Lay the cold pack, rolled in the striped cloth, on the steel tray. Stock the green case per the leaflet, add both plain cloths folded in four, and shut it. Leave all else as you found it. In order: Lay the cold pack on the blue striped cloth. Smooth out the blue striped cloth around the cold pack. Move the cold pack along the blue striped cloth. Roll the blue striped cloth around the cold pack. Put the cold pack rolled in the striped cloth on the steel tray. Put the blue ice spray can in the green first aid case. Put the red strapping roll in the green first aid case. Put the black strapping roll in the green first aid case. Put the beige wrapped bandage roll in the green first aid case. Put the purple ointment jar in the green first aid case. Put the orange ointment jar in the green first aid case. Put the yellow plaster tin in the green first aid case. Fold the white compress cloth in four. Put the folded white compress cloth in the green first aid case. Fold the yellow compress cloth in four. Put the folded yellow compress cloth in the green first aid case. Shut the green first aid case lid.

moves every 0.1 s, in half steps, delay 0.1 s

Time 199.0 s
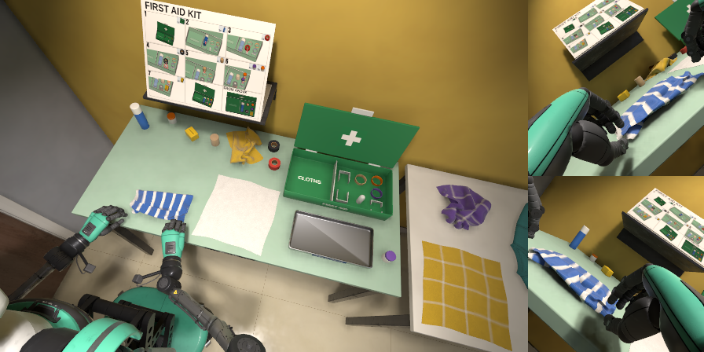C560 R428742328493574567492432573015t515532624i521561625m504562625r487562621l473564609e497691230 L378742338537574556459567438015t515468624i521438626m504439625r488438622l472436609e296718232

hold
hold
hold
R499496503497500499500t500494500i500506500m500506500r500507500l500506500 L494496502500504500500t500505500i500495500m500494500r500494500l500495500
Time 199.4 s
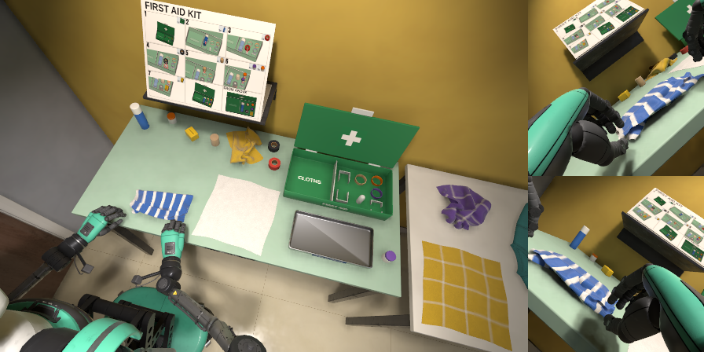C560 R428741328492574567492433574015t515532624i521561625m504562625r487562621l473564609e497691230 L377741338537574556459567438015t515468624i521438626m504439625r488438622l472436609e295718232

R496490506496502499500t500488500i500512500m500512500r500512500l500511500 L488490502498506501500t500511500i500489500m500489500r500491500l501490500
R491482511491502499500t500484500i500517500m500516500r501512500l500513500 L476482504497512503500t500516500i500485500m500484500r500485500l499485500
R488474514485502499500t500482500i500518500m500517500r501514501l500517500 L466478505497516503500t500518500i500483500m500483500r500482500l500484500
R486472515483504499500t500482500i500518500m500516500r500514501l500518499 L462474506495520504500t500518500i500482500m500484500r500486500l500482499
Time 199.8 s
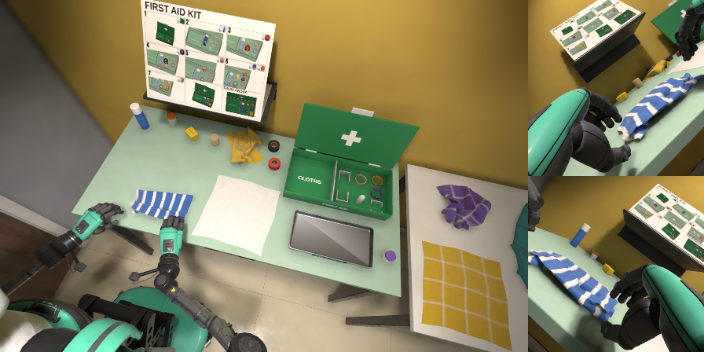C560 R427739329494577563493437577041t515519624i521575626m504575625r488574621l472576609e497690231 L374739338539576552454565440040t515480625i521426626m504425625r488426622l472424610e288715236

R486474515483504499500t500481500i500518500m500518500r500516501l500517497 L463474508495520504500t500518500i500482500m500482500r500484500l501483497
R487476517482504497500t500485501i500517500m500518500r500519500l500514495 L465476509497520503500t500514500i500487500r500486500l500489497
R487478517482502497500t500484499i500515499m500517500r500518499l500510495 L467476509497520503500m500492500l500494498
R487482519485502499500t500489499m500511500l500508496 L467478509496520506500
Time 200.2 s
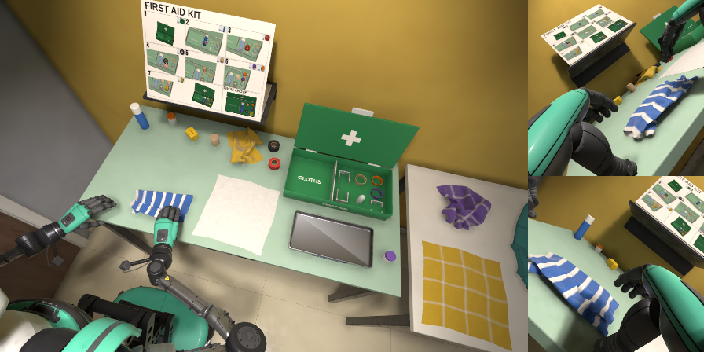C560 R424733333497586551494449586092t515494625i522602626m504600625r488598623l472598605e497690239 L365733340545578543443562446082t515502625i521405626m504405625r487405622l472404607e265697254

R487484519485504499500i500504499m500506500r500509499l500506497 L469480508496518506500
R487490519483504499500t500497499 L471484509498516507500
R485494520483504499500r500503500 L475486508502514508500
R486496521483504499500 L477486507508512510500
